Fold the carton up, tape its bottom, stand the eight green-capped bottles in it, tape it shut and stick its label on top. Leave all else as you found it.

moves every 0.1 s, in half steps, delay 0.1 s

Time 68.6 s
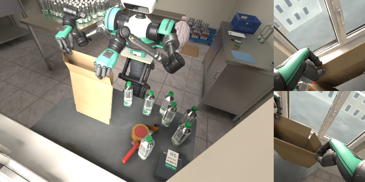C546 R408599417518596477459486410000t516541624i523552626m507554625r490542556l478541551e391620504 L459595363474595484534524591000t517475623i521460622m505461621r490457556l478458551e555596404

R486498503
Rt502533482m496484491
R495498510 L511496491
R516494529 L502490504
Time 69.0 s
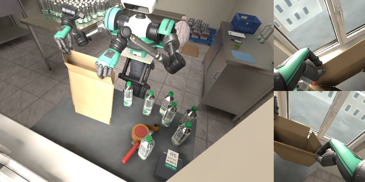C546 R407599417518596477459486410000t516540624i523552625m509554625r490542556l478541551e391620504 L460595363474595485534524591000t519475624i521460622m505461621r490457556l478458551e556596404

R538490551502500500500e490490529 L493484517496496500500
R555486563502498500500e478474544 L481480533496496500500
R560486557e474460546 L477482540
R551496534502498498500e484472527 L471492530498498500500
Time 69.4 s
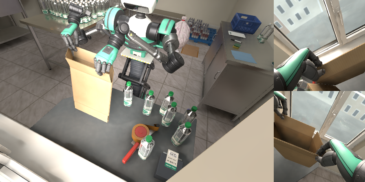C546 R415598426517596477459485410000t516540624i523552625m509553625r490542556l478541551e390618509 L458592368474595483533525591000t517475623i521461621m505461621r490457556l478458551e554595403

R541506511 L471502514
R534514497 L470512504
R531516493 L472514504
R520514496 L481516506
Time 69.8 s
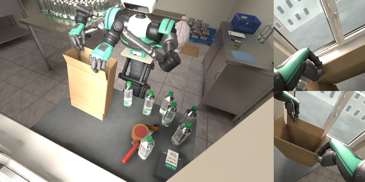C546 R424600428518596478459487410000t516540624i523552625m508553624r490542556l478541551e388615511 L451593371475595483532525591000t516475623i521461621m505461621r490457556l478458551e547594404

R508516499 L492518505
R502520502 L500520502
R500518498 L500520496
R492510481 L492520477
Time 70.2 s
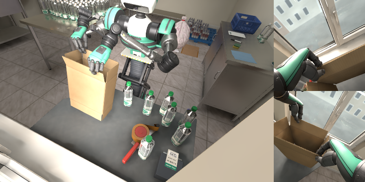C546 R425603428518596478459487410000t516540624i523552625m508553624r490542556l478541551e388616512 L450597371475595483533525591000t516475623i521461621m505461621r490457556l478458551e547596404

R483502460 L483522458
R478502446 L479528444
R481502444 L479530444
R489504463 L487524461
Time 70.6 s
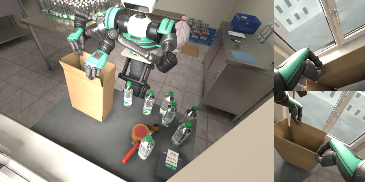C546 R421603420518596477459486410000t516540624i523552626m508552624r490542556l478541551e389616509 L447600364475595483533525591000t516475623i521461621m505460621r490457556l478458551e545597405

R499506484
hold
L502506498
hold
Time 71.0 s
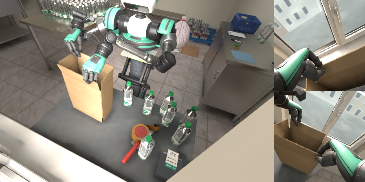C546 R420602418518596477459486410000t516540624i523552626m508552624r490542556l478541551e389616506 L445602361475595483533525591000t516475623i521461621m505460621r490457556l478458551e543597405

hold
Rt501518493i498489495m498493497 Lt499485497i497508496m498508494
Rt500499500i500499500m500499500 Lt499500500i500501500m500501500
Ri500501500m500501500 Lt500501500i500499500m500499500
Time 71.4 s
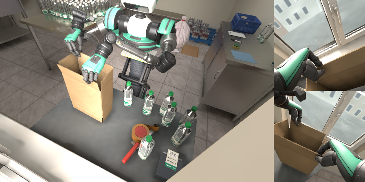C546 R420602417518596477459486410000t516539624i523553626m508553625r490542556l478541551e389616506 L445602361475595483533525591001t517476624i521460622m506460622r490457556l478458551e543597405

Rt500499500i500501500m501502500 Lt500501499i500499500
Rt500499500i499502500 Lt500501499i501496501m500498499
R500502498t500498500i499502500m500503500 Lt500501500i502495502m500497500
Rt500491500i501513501m500508500r500500503l500499502 Lt499505501i503484501m501485502r500502503l501502502
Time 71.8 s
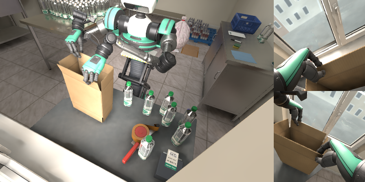C546 R420603417518596478460487410003t516537624i523555626m509555625r490542556l478541551e389617506 L445602360475595483532525591005t517479623i521459622m506458621r490457556l478458551e543597405

Rt500486500i500512499m500513500r500499504l500498505 Lt499510501i502468500m501474503r501503504l501502503
Rt500483500i501515500m499517501r500497504l500499504 Lt498514501i502464499m501471503r500502506l501502506
Rt499482500i500516499m499516500r500499505 Lt499513500i499477501m500479502
Rt499489500i501513500m498513500l501500502 Lt500506500i500488502m500486501r500500503l500501503
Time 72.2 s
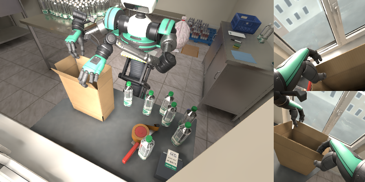C546 R420604417518596478460487410033t516522625i523570626m508571625r490540560l478540555e389617506 L445603360475595483532525591047t515490624i524426623m507430625r490460561l479461556e544597405

Rr500500504 Lt500499500m500492500r500500502l500500502
Rt500498500r500500502l500500502 Lt500496500i500498501r500500502l500500502
Rr500500502l500500502 Lt500495500r500500502
Rr500500502 Lt500496500r500500502
Lt500496500
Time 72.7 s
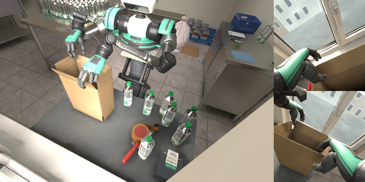C546 R420603417518596478460487410052t515513625i524580626m507581625r490541565l478540558e389617506 L445603360475595483532525591056t515490624i524420625m507420625r490460565l478461559e544597405

hold
Rl501499501
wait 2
R500484500 L500486500
R500460500 L500460500
R498442500498494500500 L506432502498504500500e496462496
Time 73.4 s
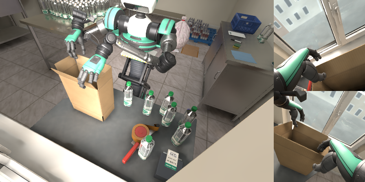C546 R420602417518596478459487410052t515513625i524580626m507581625r490540566l479539560e389616506 L445601360475595483532525591053t515487624i524420625m507420625r490460566l478461559e543597405

R494438500496484504500 L514414505496514500500
R482454497491470507500 L527408508494530500500
R472478494489456509500 L543412512490546499500
R464500493487444511500 L557438515486558499500
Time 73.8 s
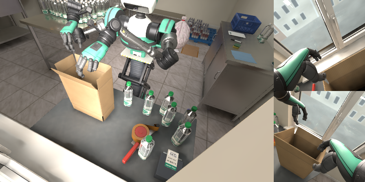C546 R417591416519595477478481404052t515513625i524580626m507581625r490540566l479539560e389613502 L450582362472595483548529583053t515487624i524420625m507420625r490460566l478461559e547589404

R460506493483438515500 L563474515484566499500
R459506491481434514500 L565508515484570499500
R459506489483434515500 L565526515486570499500
R459506489483434515500 L565536517486570499500
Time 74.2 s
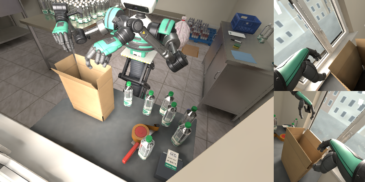C546 R409592414521594475522470407052t515513625i524580626m507581625r490540566l479539560e389616505 L463581365466593487580536549053t515487624i524420625m507420625r490460566l478461559e563595404

R459506491483434517500 L563538517486572499500
R459506491483434517500 L563540517484572499500
R459506491483434517500 L565538515486570497500
R461506491483436515500 L561538515486568497500
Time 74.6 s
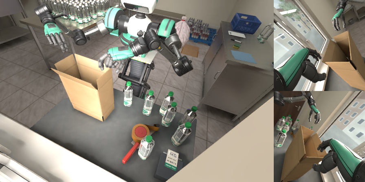C546 R402593412523594473559465427052t515513625i524580626m507581625r490540566l479539560e390615499 L473587368463592492592538508053t515487624i524420625m507420625r490460566l478461559e570601406

R465504491485442513500 L555534513488562497500
R472504494489452511500e501456462 L545530512490552497500
R478502496491464509500e496456480 L535522511492538497500
R486500499494478505500e495468494 L521514508496524498500
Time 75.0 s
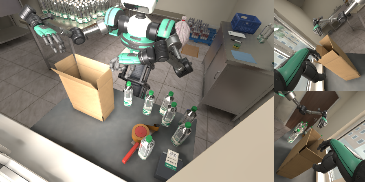C546 R396594411526593474584465458052t515513625i524580626m507581625r490540566l479539560e391608490 L484593371462593499588535469053t515487624i524420625m507420625r490460566l478461559e572605407

L510506505498512498500
R498500502500498502500
hold
hold
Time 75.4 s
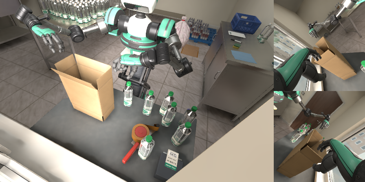C546 R394594411526593474587466465052t515513625i524580626m507581625r490540566l479539560e391604489 L486594372463593500586534461053t515487624i524420625m507420625r490460566l478461559e572605407

R492524501 L490524503
R484548505 L477546506
R477568506 L465564511e499528508
R479566506 L461558511
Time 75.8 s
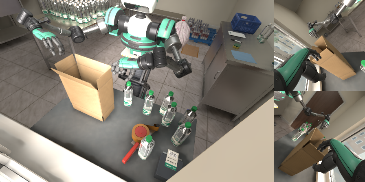C546 R392600411526593474587466465052t515513625i524580626m507581625r490540566l479539560e391606490 L483600372463593500586534462053t515487624i524420625m507420625r490460566l478461559e571607407

R498546498 L463542513
R521518490 L465518515
R537496485500502502500 L464504517498500498500
R544492484502502504500 L462500517499500494500
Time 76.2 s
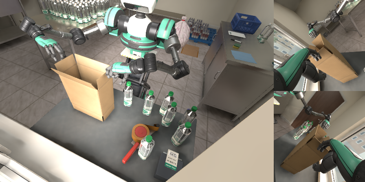C546 R393608410526593474587466464052t515513625i524580626m507581625r490540566l479539560e391610493 L475607375463593500586534462053t515487624i524420625m507420625r490460566l478461559e570611408

R544494484503502506500 L462502517497500492500
R540500483503500508500 L467506515497498490500
R535508485505500510500m500503501 L471512514495498490500m499497501
R533514485505502510500m500504501 L473518512497498490500
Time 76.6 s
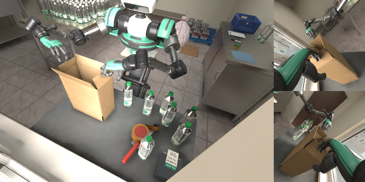C546 R401608407521595475588471463050t515513625i524580626m506577624r490540566l479539560e392611491 L469608378469595498588528462051t515487624i523421625m507422625r490460566l478461559e565609407

R531520487505502510500m500505501 L477522510497500490500m499497501
R525528488505502510500i500502500m500504501 L479528508497498490500i501496501
R519534492505500510500i501504500m500501500 L483532507495498490500i501495501m501500500
R513536493507500511500i501504500m500499500 L488534505495498490500
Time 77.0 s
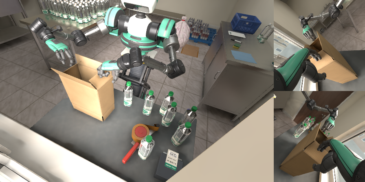C546 R406611405514597478589478461052t515513625i523578625m506582626r490540566l479539560e393612490 L465611380475597496590522462052t515487624i524422625m506419626r490460566l478461559e561608407

R508538497507502515500 L492536503495498486500i500496500
R504538498509504517500 L494542501494498481500
R496538502510504519500 L500544498492498477500i501496500
R488532503510502519500 L508536495492498479500
